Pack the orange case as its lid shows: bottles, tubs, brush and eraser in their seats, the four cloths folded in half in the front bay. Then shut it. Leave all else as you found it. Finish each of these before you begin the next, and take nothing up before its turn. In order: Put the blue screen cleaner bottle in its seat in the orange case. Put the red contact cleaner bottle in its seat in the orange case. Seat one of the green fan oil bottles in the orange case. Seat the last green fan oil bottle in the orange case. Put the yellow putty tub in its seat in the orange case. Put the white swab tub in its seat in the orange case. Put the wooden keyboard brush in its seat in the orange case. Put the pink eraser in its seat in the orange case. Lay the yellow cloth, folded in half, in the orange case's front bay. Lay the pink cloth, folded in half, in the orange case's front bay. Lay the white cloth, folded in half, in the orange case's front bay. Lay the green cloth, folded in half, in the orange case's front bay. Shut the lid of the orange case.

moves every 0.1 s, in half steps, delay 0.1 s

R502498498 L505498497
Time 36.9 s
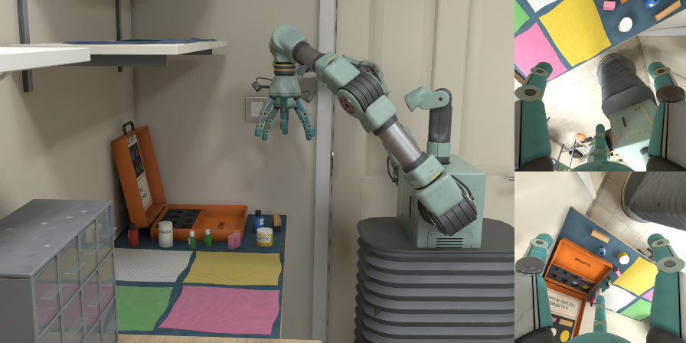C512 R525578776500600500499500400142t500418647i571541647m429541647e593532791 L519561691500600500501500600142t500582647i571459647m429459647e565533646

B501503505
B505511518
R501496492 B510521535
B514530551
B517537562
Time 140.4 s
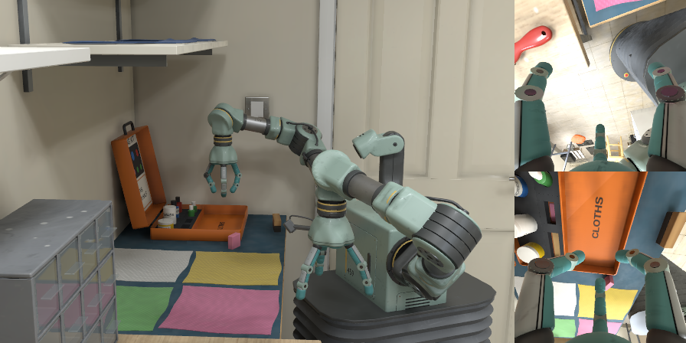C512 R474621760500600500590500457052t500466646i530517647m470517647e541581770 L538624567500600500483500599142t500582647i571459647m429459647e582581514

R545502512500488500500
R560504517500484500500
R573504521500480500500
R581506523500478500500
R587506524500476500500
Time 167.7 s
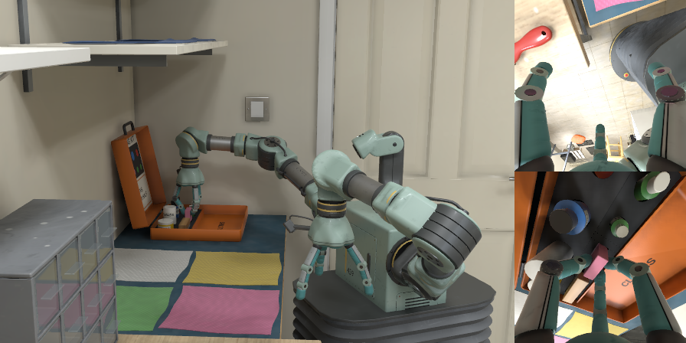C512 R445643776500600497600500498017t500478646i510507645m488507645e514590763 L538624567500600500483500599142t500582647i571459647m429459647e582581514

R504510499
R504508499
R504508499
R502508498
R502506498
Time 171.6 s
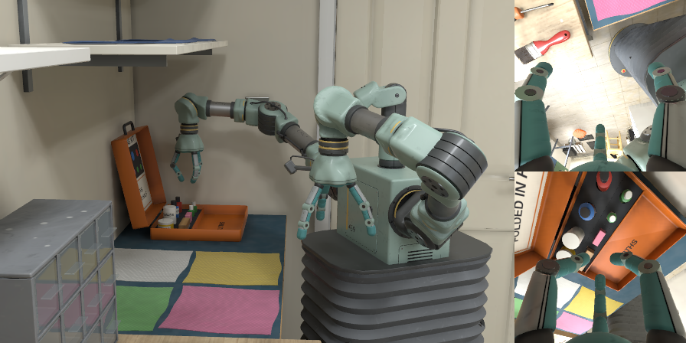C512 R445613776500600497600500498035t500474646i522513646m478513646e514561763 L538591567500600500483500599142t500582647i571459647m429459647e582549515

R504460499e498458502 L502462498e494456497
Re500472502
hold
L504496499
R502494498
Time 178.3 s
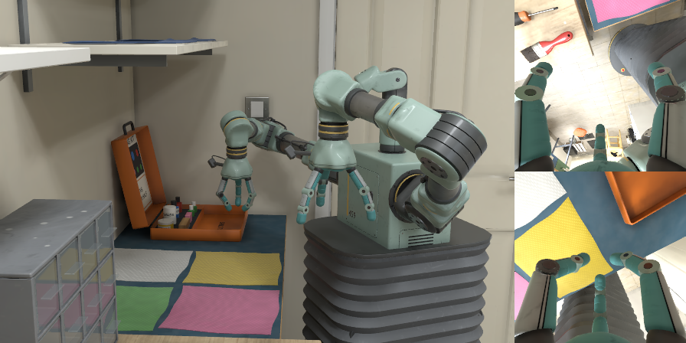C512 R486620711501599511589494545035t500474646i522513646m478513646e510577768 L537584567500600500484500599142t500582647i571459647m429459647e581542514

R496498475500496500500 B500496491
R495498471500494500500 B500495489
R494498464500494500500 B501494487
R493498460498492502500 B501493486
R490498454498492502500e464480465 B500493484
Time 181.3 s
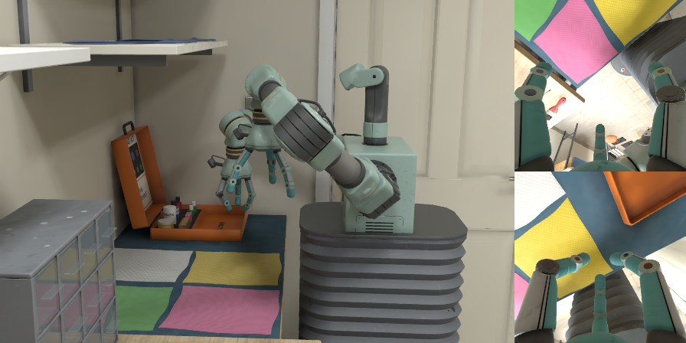C512 R486620711501599511589494545035t500474646i522513646m478513646e503566772 L504585622500600500526500597142t500582647i571459647m429459647e522542556

R498498477 B500497492
R497498483 B500498494
R498498487500498500500
B500499499
hold
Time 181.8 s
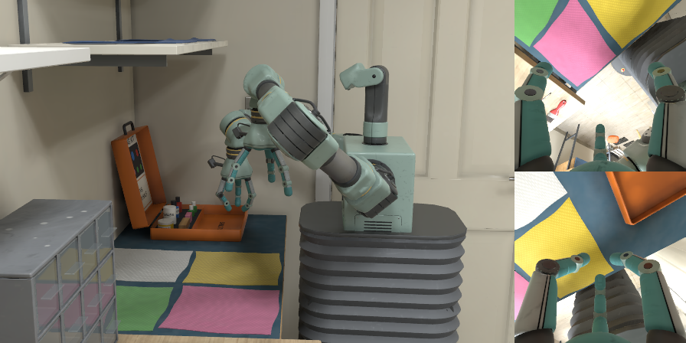C512 R486620710501599511589495545035t500474646i522513646m478513646e503566772 L504584624500600500528500596142t500582647i571459647m429459647e520542558

hold
hold
hold
R502500500t500496500i504502500m496502500 L499504504500496500500t500497500i497502500m503502500
R502504500t500488500i511507500m489507500 L497510508500490500500t500488500i490506500m510506500
R502510502t500487500i512507500m488507500 L492522513498482502500t500488500i490506500m510506500
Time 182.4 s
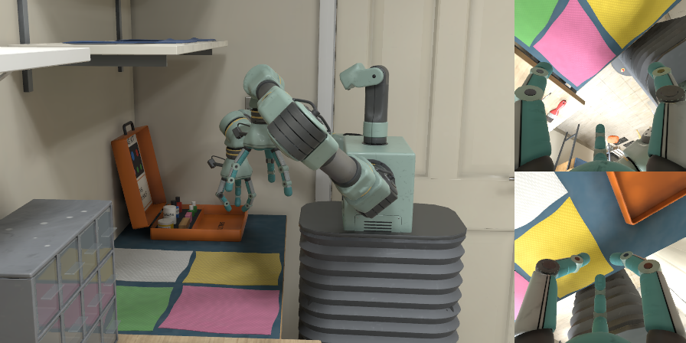C512 R486620710501599511589495545037t500473646i523513647m477513646e503566771 L504585624500600500527500596142t500581647i570459647m430459647e520542558

R504516503 L489532516498474502500t500490500i490505500m510505500
R504520503 L484542522498468502500t500493500i491505500m509505500
R504522503 L484548523498464502500t500494500i490506500m510506500
R504522503 L481550525497464504500t500495500i491506500m509506500
R504522503 L481550525497462504500t500494500i491506500m509506500
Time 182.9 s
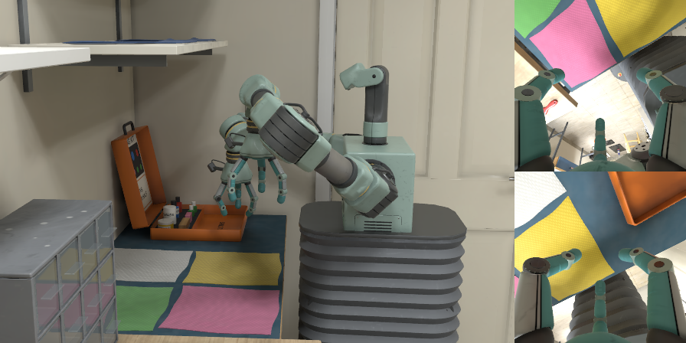C512 R486624710501599511589495545063t500460646i534520647m466520646e503569772 L501592627499600498510502600112t500565647i555468647m445468647e516544561

R502522500 L482550523497462504500t500493500i490506500m510506500
R502522500 L482550523498462502500t500492500i490505500m510505500
R502524500 L481550525498462502500t500492500i490506500m510505500
R504524503 L481550525498462502500t500492500i491505500m509505500
R504524503 L479550525499462504500t500492500i496502500m504503500
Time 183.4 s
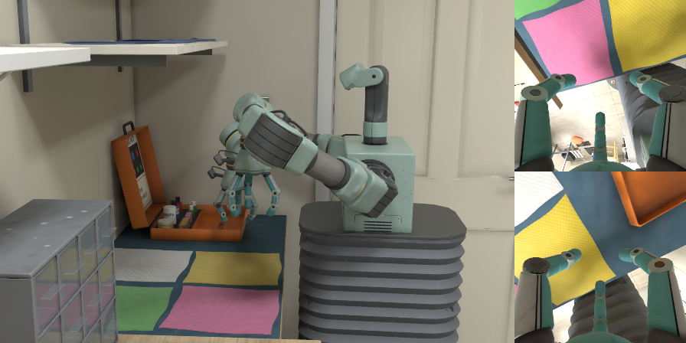C512 R486629710501599511589494545064t500460646i534520647m465520646e502572772 L496603632499600496483504598083t500555647i541477647m459476647e508548566

R502522502 L481550525497462504500t500492500i497502500m503502500
R502522500 L482550523497462504500t500500499i498501499m502501499
R502522500 L482552523497462504500t500494499i489506498m511506498
R504524501 L480552523497462504500t500496500i499500500m501500500
R504524501 L479550525497462504500
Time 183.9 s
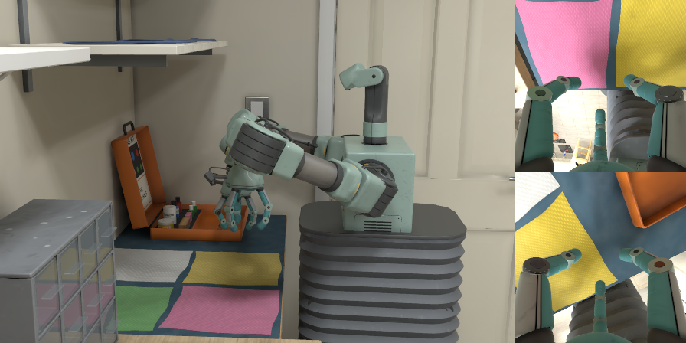C512 R486634710501599511589495545064t500460646i534520647m465520646e502576772 L492613637498600493457505590067t500547646i533481646m467481646e501553571

R504524503 L479550525497462504500i502499500m498499500
R502522502 L481550525500462502500t500497500i502499500m498499500
R502522502 L482550523500462502500
R502522500 L482548521498462502500
R504524501 L485540518497462504500
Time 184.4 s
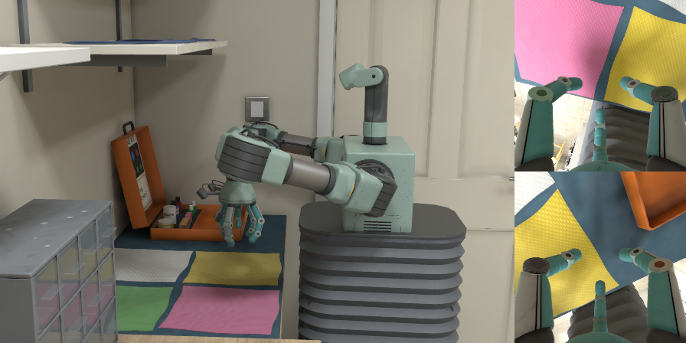C512 R486639711501599511589495545064t500460646i534520647m465520646e501579772 L487624642499600492434505575063t500541647i533481646m467481646e494559577

R504524501 L487532516497464504500e482516523
R502524500 L489534514497470504500e482520521
R502522500 L489544514500476502500e482528521
R502522500 L490558512e480542519
R502522500 L492568511500492500500
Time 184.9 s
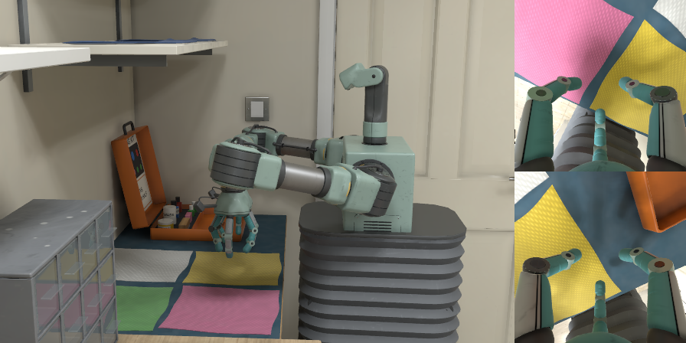C512 R486645711501599511589495545064t500460646i534520647m465520646e501583773 L484634645500599489417506556063t500540647i534480646m466480646e489566583

R502522500 L495572507
R502520500 L499570504
R504516501 L502556502
R504510501 L504540501
L502522500
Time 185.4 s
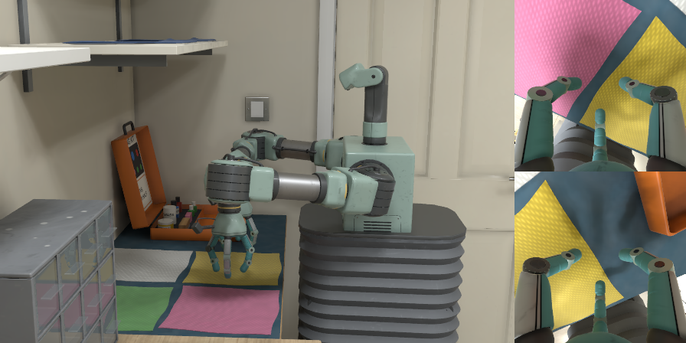C512 R486649711501599511589495545064t500460646i534520647m465520646e501586773 L483647646500599489416506554063t500540647i534480646m466480646e486574584

hold
R502500500 L502502500
hold
hold
hold
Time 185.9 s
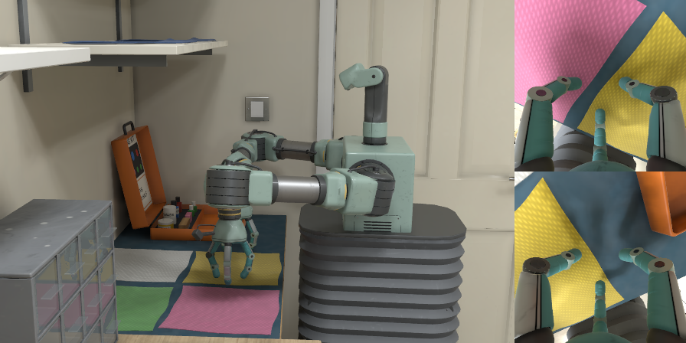C512 R486650711501599511589495545064t500460646i534520647m465520646e501587773 L483650646500599489416506554063t500540647i534480646m466480646e486576584

hold
hold
L502496502
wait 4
R502500500 L504502503
R504502499 L505506505
R504506499 L505510505
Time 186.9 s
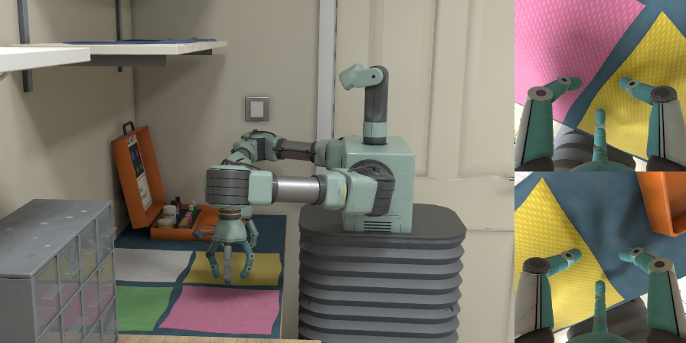C512 R486650711501599511589495545064t500460646i534520647m465520646e501587773 L483650647500599489416506554063t500540647i534480646m466480646e486576585

R504506499 L505510505
R504506501 L504508503
R502506500 L504506503
R502506500 L502506500
R502504500 L502506500
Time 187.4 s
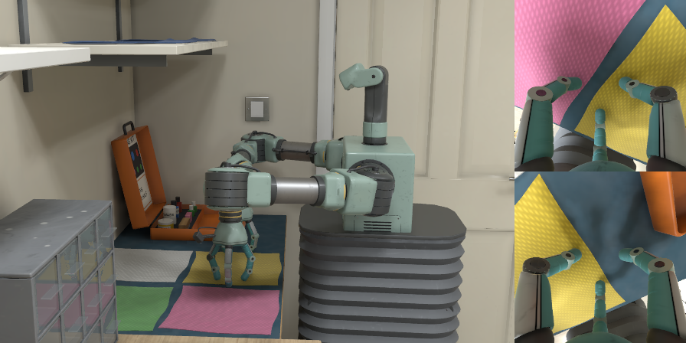C512 R487652711501599511589495545064t500460646i534520647m465520646e501588773 L483653648500599489416506554063t500540647i534480646m466480646e485578586

R502504500 L502506498
R502504500 L502506498
R502506500 Lm499500500
R502506500m500500501 L502504498
L502502498
